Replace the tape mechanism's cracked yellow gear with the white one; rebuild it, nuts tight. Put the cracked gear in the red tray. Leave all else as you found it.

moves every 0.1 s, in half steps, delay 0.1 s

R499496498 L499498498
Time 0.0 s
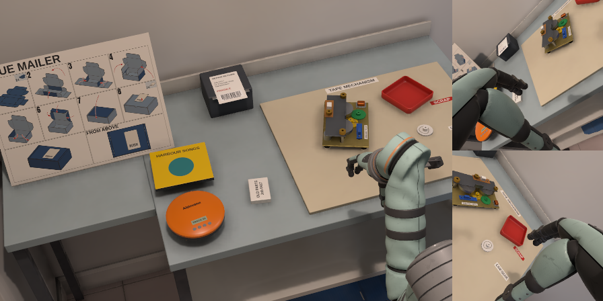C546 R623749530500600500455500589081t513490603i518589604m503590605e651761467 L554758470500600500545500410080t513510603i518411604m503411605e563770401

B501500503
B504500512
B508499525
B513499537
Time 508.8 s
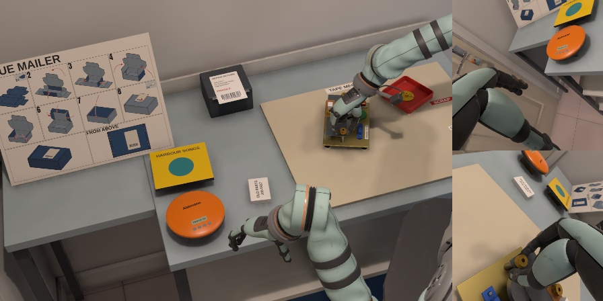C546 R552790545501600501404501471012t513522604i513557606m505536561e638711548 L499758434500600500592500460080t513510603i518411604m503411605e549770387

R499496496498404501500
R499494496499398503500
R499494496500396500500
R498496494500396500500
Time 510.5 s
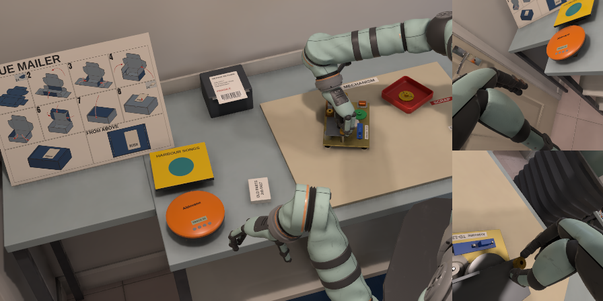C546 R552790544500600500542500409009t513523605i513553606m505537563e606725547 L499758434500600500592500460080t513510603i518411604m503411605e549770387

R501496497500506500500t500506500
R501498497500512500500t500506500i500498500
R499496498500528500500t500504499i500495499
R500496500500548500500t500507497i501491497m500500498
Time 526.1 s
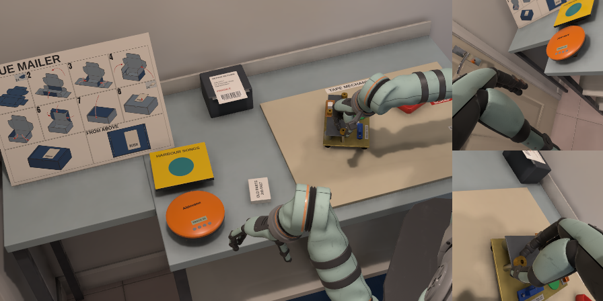C546 R552790544501600500439500579008t513525605i515554605m505538553e639745533 L499758434500600500592500460080t513510603i518411604m503411605e549770387

R501496497498400501500t499497500m500499502
R501496496498402501500t500498500i499500500m500499505
R501494497498414501500i499500500
R500494500498424501500m500500505e460406537
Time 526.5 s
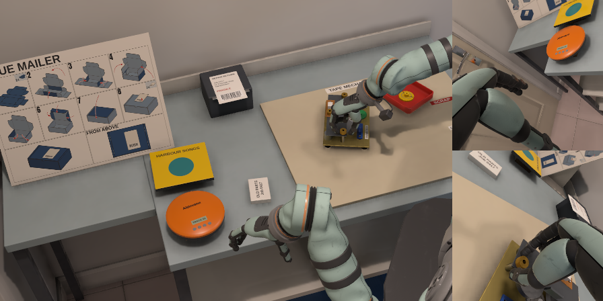C546 R552791543501600500402501517011t513522605i514556605m505537556e643722544 L499758434500600500592500460080t513510603i518411604m503411605e549770387

R501494504499428503500m500500502
R502494506501430502500i499501500m500500502e477494508
R500494500500428500500m500500502
R501496496498418501500
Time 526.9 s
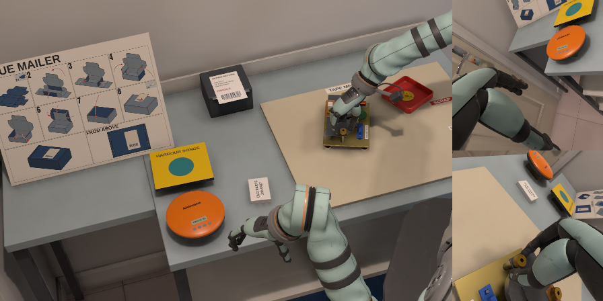C546 R552790545501600501407501464012t513522605i513556605m505537559e636710549 L499758434500600500592500460080t513510603i518411604m503411605e549770387

R499496496498408501500m500500502
R497496497500404500500m500500502
R497496497500402500500
R499496496500402500500
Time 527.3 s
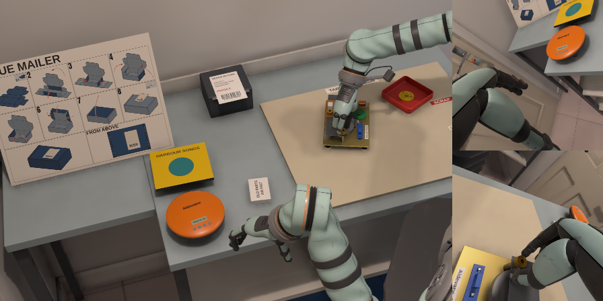C546 R552790545500600500451500413012t513522605i513557605m505536562e628720548 L499758434500600500592500460080t513510603i518411604m503411605e549770387

R501496496502402499500
R501496496502412499500
R501496497502426499500
R501496497502444499500
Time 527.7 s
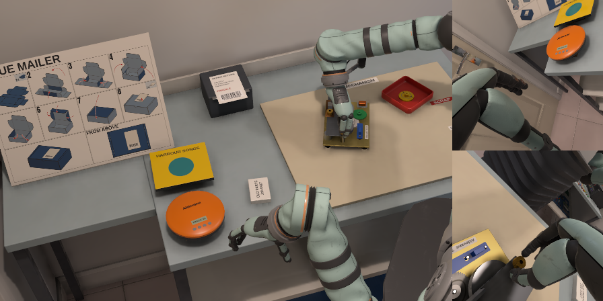C546 R551790544499600499518499402012t513522605i513557605m505536562e612725548 L499758434500600500592500460080t513510603i518411604m503411605e549770387

R503496497504460499500
R503496497501478497500
R501496497
hold
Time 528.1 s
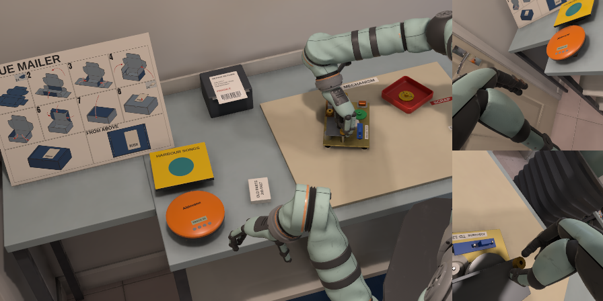C546 R552790544500600499543499410012t513522605i513557605m505536562e606725547 L499758434500600500592500460080t513510603i518411604m503411605e549770387

R501496497502500499500
Rt500501500
Rt500506500i500495500
R501498496
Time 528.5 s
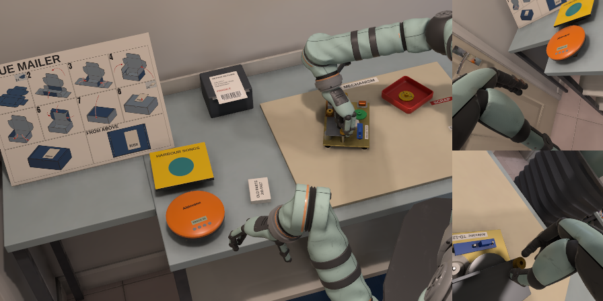C546 R552790544500600500543500410011t513523605i513557605m505536562e605725547 L499758434500600500592500460080t513510603i518411604m503411605e549770387

R501498496501502502500t500505500i501495500
Rt500500499i501495500
R501498497500504500500t500500499i501495500
R501498497500508500500t500504499i500498499
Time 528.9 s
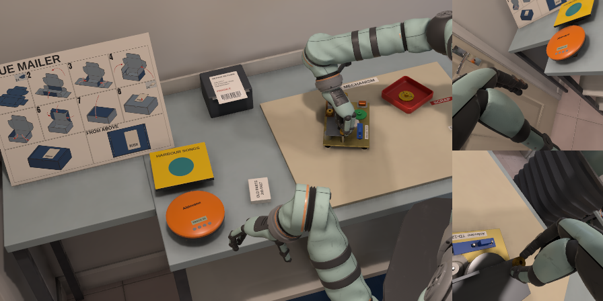C546 R551790544499600500542500409006t513525605i513551606m505537562e606725547 L499758434500600500592500460080t513510603i518411604m503411605e549770387

R502496499500520500500t500509498i500495498m500500499
R500496500500538500500t501513497i501492497m500500497
R500496500500560500500t501513497i502490497
R502498499500580500500t501511497m500500497
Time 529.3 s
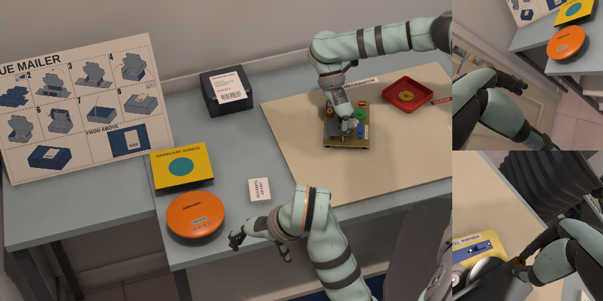C546 R551790544500600500521500402003t513528604i513551605m505537561e609725548 L499758434500600500592500460080t513510603i518411604m503411605e549770387

R504496499500592500500m500500497
R504496499500596500500i501489496e577478502
R502498499501598502500t503510497m500500497
R501498497501598502500
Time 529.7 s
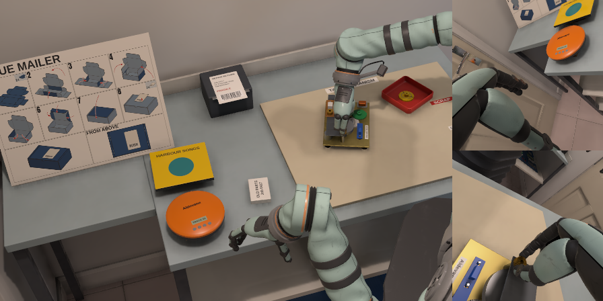C546 R552790544501600500453500412003t511529604i513551605m506537557e623722548 L499758434500600500592500460080t513510603i518411604m503411605e549770387

R503496497500598500500
R504498499500598500500i502490497m500500498
R502498499501588502500
R503496495499574503500
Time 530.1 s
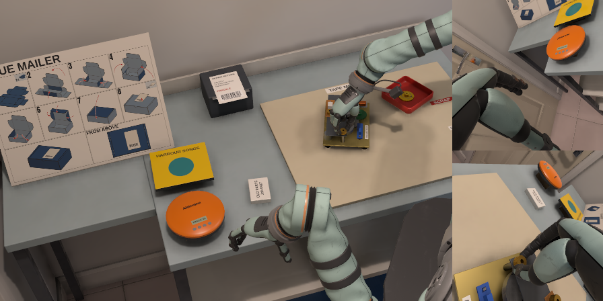C546 R552790545501600500406501466003t512529604i513552605m506537555e635713548 L499758434500600500592500460080t513510603i518411604m503411605e549770387

R501498491499568503500t503509497i501489496m500501498e530520488
R501498491500574500500e548582467
R501496497502588499500e542612454
R502496499503598501500
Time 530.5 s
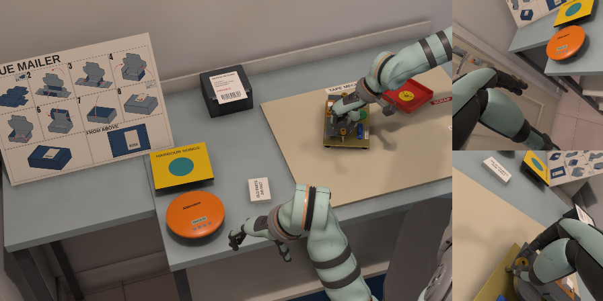C546 R552791544501600499402501521003t512529604i513551605m506538553e642717546 L499758435500600500592500460080t513510603i518411604m503411605e549770387

R501496497503600501500
R501496497502600499500
R499496498502598499500
R500496500502588499500
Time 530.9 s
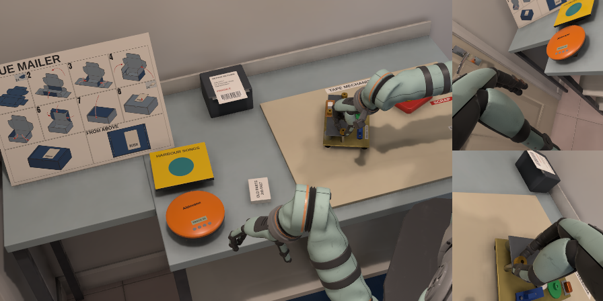C546 R552790544499600498443501582003t513529604i513551605m506538553e641740535 L499758434500600500592500460080t513510603i518411604m503411605e549770387

R500496500503574497500
R501496497503554497500
R501496497501536497500
R501496497501520497500
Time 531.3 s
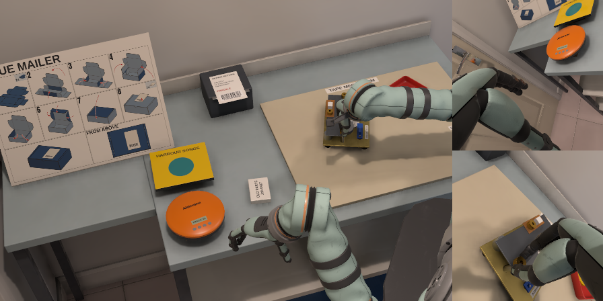C546 R552790544499600500489500599004t514528604i513550605m506538553e630758523 L499758434500600500592500460080t513510603i518411604m503411605e549770387

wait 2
R501496497500500500500t501510497i501491497
Rt501504499i501496499
Rt500499500i500501500
Rt500499500
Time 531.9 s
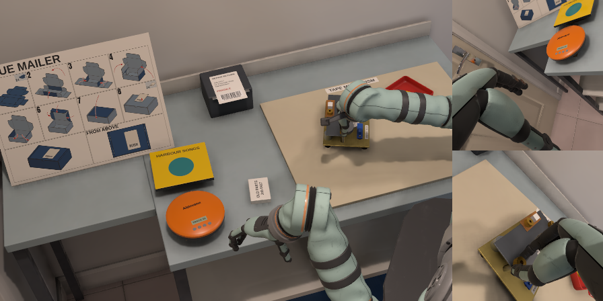C546 R551790544500600500495500600005t513527604i513551605m506538553e626761519 L499758434500600500592500460080t513510603i518411604m503411605e549770387

Rt500498500i500502500
Ri500502500
hold
Rt500498500m500500501
Ri500501500m500499505
Rm500498506
R501496497i500501500m500499506
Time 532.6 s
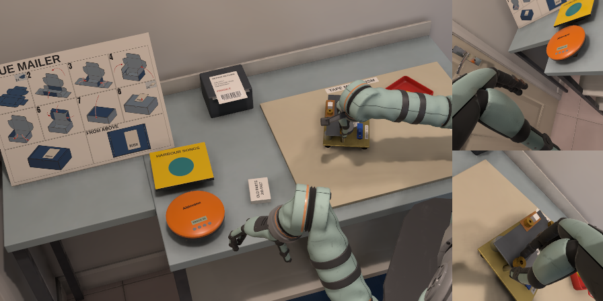C546 R552790544500600500495500600009t513524605i513554605m506537555e626761519 L499758434500600500592500460080t513510603i518411604m503411605e549770387

Rm500500504
Rm500501504
Rm500500502
Rm500500502
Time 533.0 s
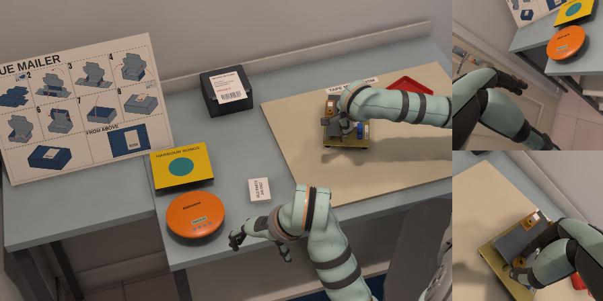C546 R552790544500600500495500600010t513524604i513555605m506537561e626761519 L499758434500600500592500460080t513510603i518411604m503411605e549770387

Rt500501500
Rt500505500i500496500
hold
Rt500505500i500496500
Rt499500500i500496500
Rt500503499i500498499
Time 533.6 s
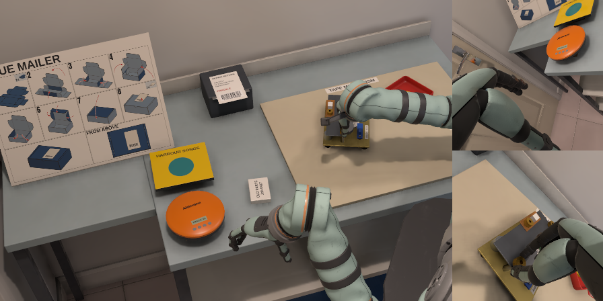C546 R552790544500600500495500600005t513527605i513552605m506536562e626761519 L499758434500600500592500460080t513510603i518411604m503411605e549770387

Rt500507498i501494498m500500498
Rt501512496i502491496m500500497
hold
Ri501491497m500500497
Rm500500497
hold
Rm500500497
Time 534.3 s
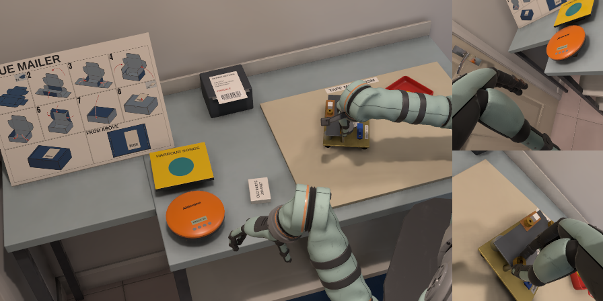C546 R552790544500600500495500600003t513528604i513551605m506537558e626761519 L499758434500600500592500460080t513510603i518411604m503411605e549770387

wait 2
R502494499m500500498
hold
R500496500
Rm500501498
hold
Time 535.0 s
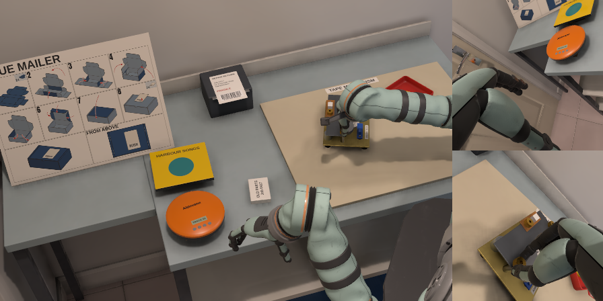C546 R551790544500600500495500600003t513528604i513550605m506537554e626761519 L499758434500600500592500460080t513510603i518411604m503411605e549770387

hold
Rt501509497m500500501
Rt500498500i500502500m500499502
Rt499495500i500505500m500499503
Rt496497500i503504500m500500503
Rt492500500i508501500
R501496497t489504500i510497500m500500502
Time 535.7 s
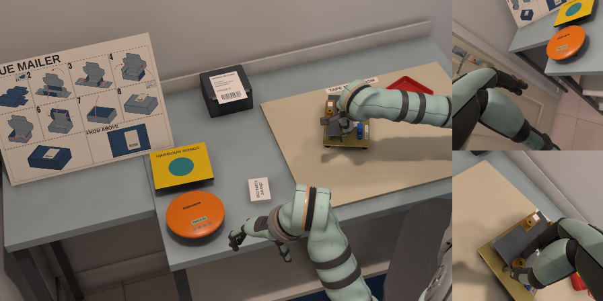C546 R551790545500600500495500600009t512524604i514554605m506537555e626761519 L499758434500600500592500460080t513510603i518411604m503411605e549770387

Rt491505500i509495500
Rt498507499i503493499
Rt505510499i497490498m500500501
Rt510512498i494488496
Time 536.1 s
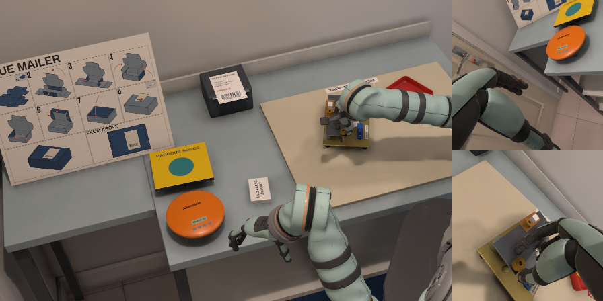C546 R551790545500600500495500600002t501528604i524549605m506537557e626761519 L499758434500600500592500460080t513510603i518411604m503411605e549770387

Rt511508499i495492497m500500501
hold
Rm500500501
Rt510509498i497493497
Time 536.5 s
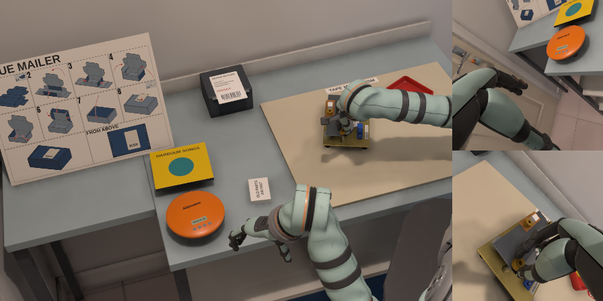C546 R552790545500600500495500600000t505530605i521546604m506537558e626761519 L499758434500600500592500460080t513510603i518411604m503411605e549770387

Rt510509497i496493497
Rt511510496i496492496
hold
Rt510512496i498490496
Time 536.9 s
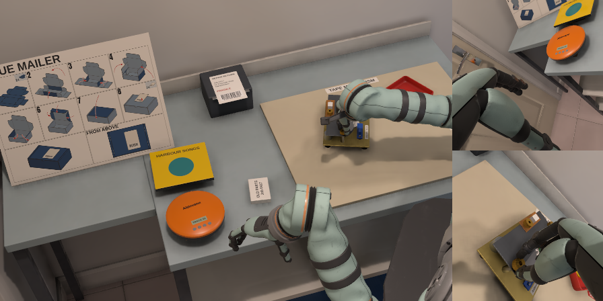C546 R551790545500600500495500600001t506529604i517548605m506537559e626761519 L499758434500600500592500460080t513510603i518411604m503411605e549770387

hold
Rt506500500i497502500
Rt506497500i498505500
Rt506496500i499506500
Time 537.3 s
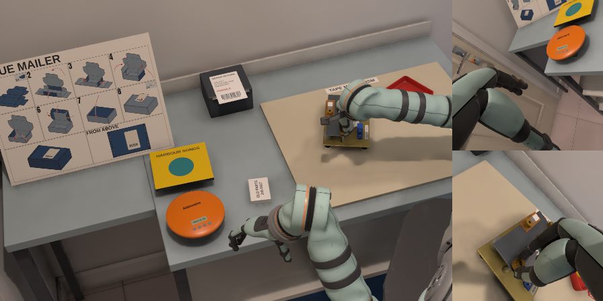C546 R551790545500600500495500600003t509527604i514549605m506537559e626761520 L499758434500600500592500460080t513510603i518411604m503411605e549770387

Rt501497500i501504500
Rt495499500i506501500
Rt489503500i509497500
Rt488506500i510495500
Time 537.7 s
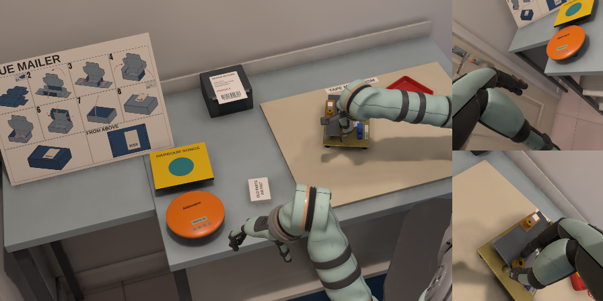C546 R552790545500600500495500600010t512523605i515554605m506537559e626761519 L499758434500600500592500460080t513510603i518411604m503411605e549770387

Rt494507500i506494500
Rt502509499i500492499
Rt508511498i495489497
Rt510512498i494488496
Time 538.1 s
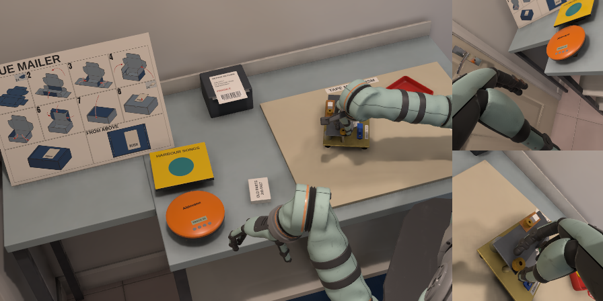C546 R551790545500600500495500600000t502530605i524548605m506537559e626761519 L499758434500600500592500460080t513510603i518411604m503411605e549770387

Rt510507499i496493497
Rt510507499
Rt511508498i497493497
Rt511508497i496493496
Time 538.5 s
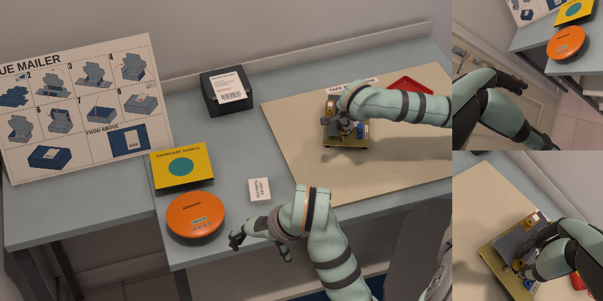C546 R551790545500600500495500600000t504531604i521546604m506537559e626761519 L499758434500600500592500460080t513510603i518411604m503411605e549770387

Rt512509497i496492496
Rt512510497i496491496
Rt511510496
Rt511511496
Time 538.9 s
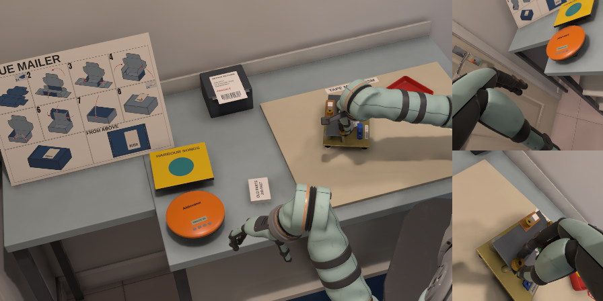C546 R552790545500600500495500600000t506530604i517548604m506537559e627761520 L499758434500600500592500460080t513510603i518411604m503411605e549770387

hold
Rt508507498i500494497
Rt507499500i498501499
Rt507494501i498506500
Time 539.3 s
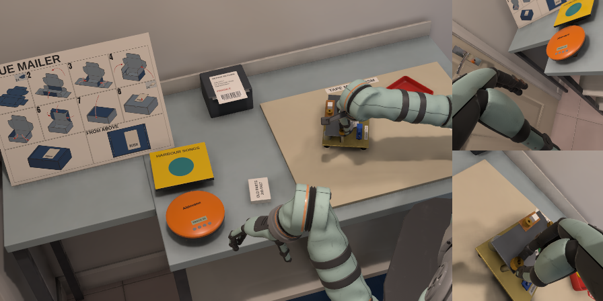C546 R552790545500600500495500600001t507529604i515548605m506537559e626761520 L499758434500600500592500460080t513510603i518411604m503411605e549770387

Rt506494501
Ri499505501
Rt501498500i500502500
Rt499499500
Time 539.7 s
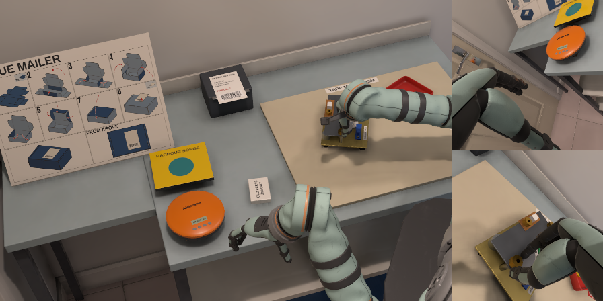C546 R551790545500600500495500600009t513524604i513554605m506537559e626761519 L499758434500600500592500460080t513510603i518411604m503411605e549770387

Rt500501500
Rt499500500i500501501m500500502
Rm499500502
hold
Rm499500502e504484520
Re506460549
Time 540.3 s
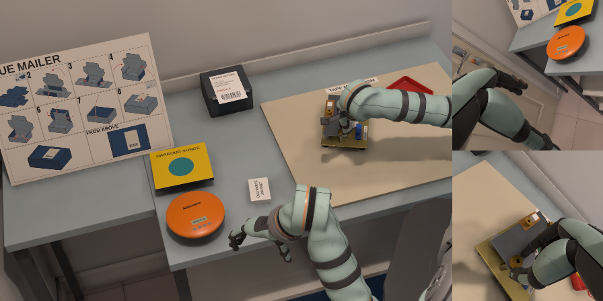C546 R552790545500600500495500600010t513523604i513556605m505537560e626761519 L499758434500600500592500460080t513510603i518411604m503411605e549770387

Re503442566
Re498432570
Re492428566
Re487424561
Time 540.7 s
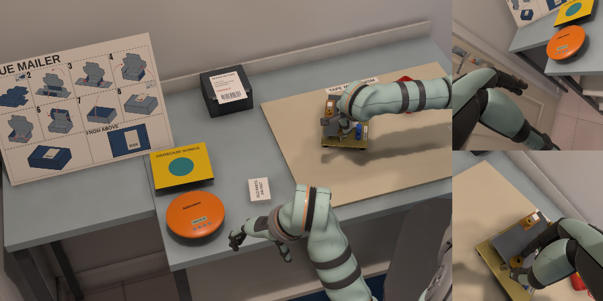C546 R551790545500600500495500600010t513523604i513556605m505537562e627750532 L499758434500600500592500460080t513510603i518411604m503411605e549770387

Re484434547
hold
hold
hold
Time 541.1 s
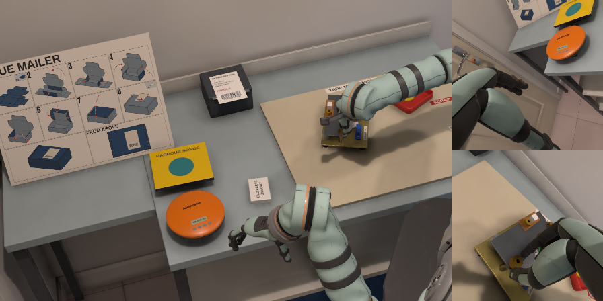C546 R551790545500600500495500600010t513523604i513556605m505537562e624737542 L499758434500600500592500460080t513510603i518411604m503411605e549770387

Rt500499500
R501496497t500494500i500506500
R501494497t500488500i500512500
R501488497t500486500i500514500
R501480497
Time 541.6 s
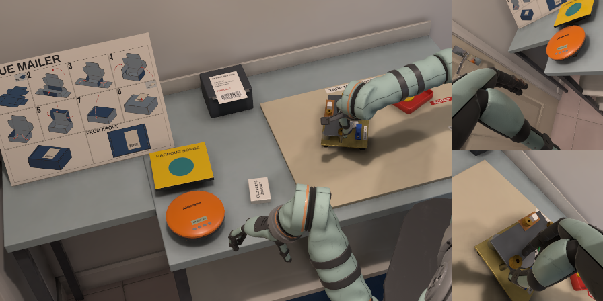C546 R552790545500600500495500600018t513518605i513561606m505537562e624737542 L499758434500600500592500460080t513510603i518411604m503411605e549770387

R501472497500498500500
R501464497500494500500
R501450497500484500500
R501436497500476500500
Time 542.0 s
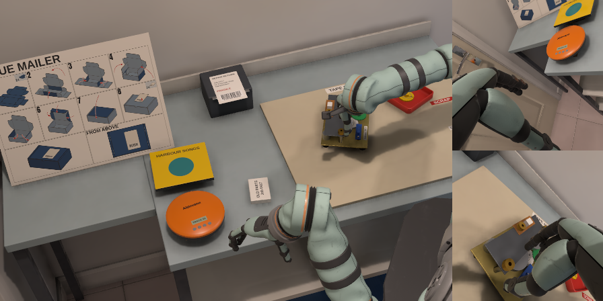C546 R552785545500600500493500600032t513508604i513570605m505537562e625735543 L499758434500600500592500460080t513510603i518411604m503411605e549770387

R501424497500470500500e519436525
R501414497500466500500
R509412501500464500500
R520416504500466500500
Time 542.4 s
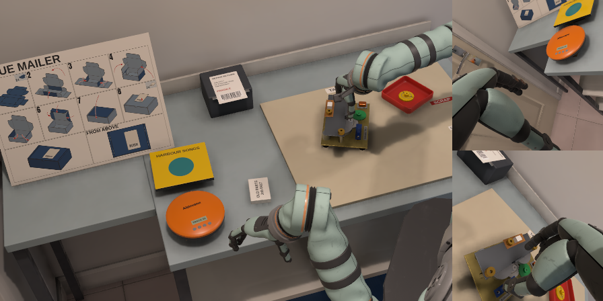C546 R552769545500600500471500596033t513508604i513570605m505537562e629722548 L499758434500600500592500460080t513510603i518411604m503411605e549770387

R537432509500468500500
R550452511500470500500e578404482 Le499500498
R556472511500470500500e588456466 Le499500498
R561492513500470500500
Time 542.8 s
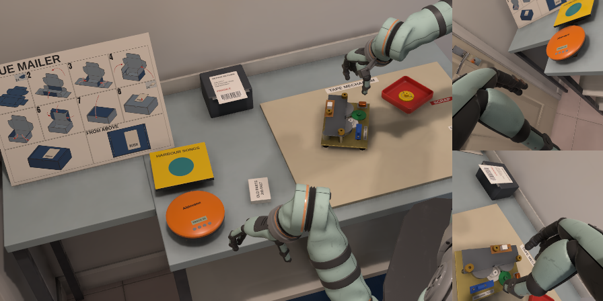C546 R559755547500600500448500585033t513508604i513570605m505537562e643700547 L499758434500600500592500460080t513510603i518411604m503411605e549770387

R554506518500476500500
R538516513502484499500
R518514504502490499500
hold
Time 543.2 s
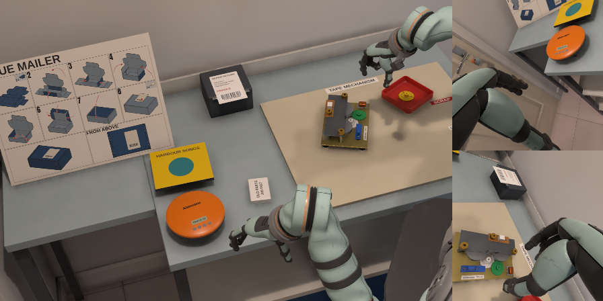C546 R570756550500600500433500574033t513508604i513570605m505537562e660706538 L499758434500600500592500460080t513510603i518411604m503411605e549770387

hold
hold
hold
hold
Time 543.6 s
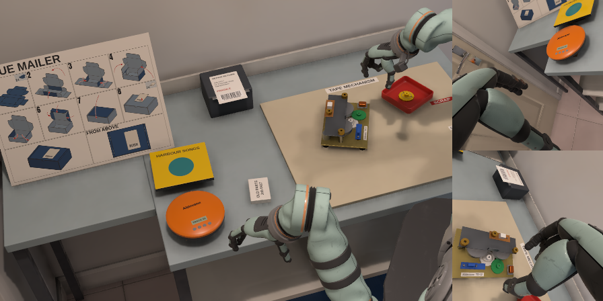C546 R570757550500600500432500573033t513508604i513570605m505537562e661707538 L499758434500600500592500460080t513510603i518411604m503411605e549770387

hold
hold
hold
hold
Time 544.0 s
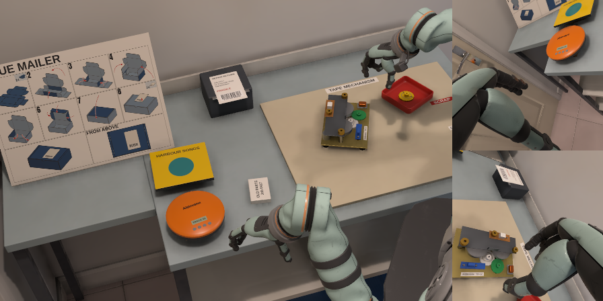C546 R570757550500600500432500573033t513508604i513570605m505537562e661707538 L499758434500600500592500460080t513510603i518411604m503411605e549770387

hold
hold
hold
hold
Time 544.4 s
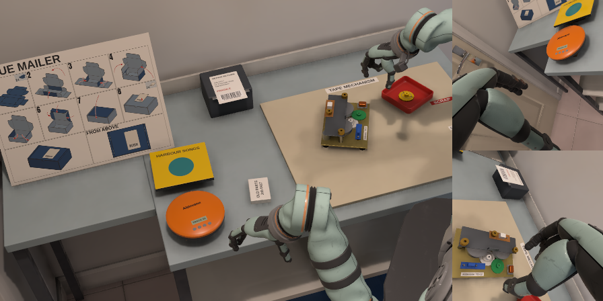C546 R570757550500600500432500573033t513508604i513570605m505537562e661707538 L499758434500600500592500460080t513510603i518411604m503411605e549770387

done
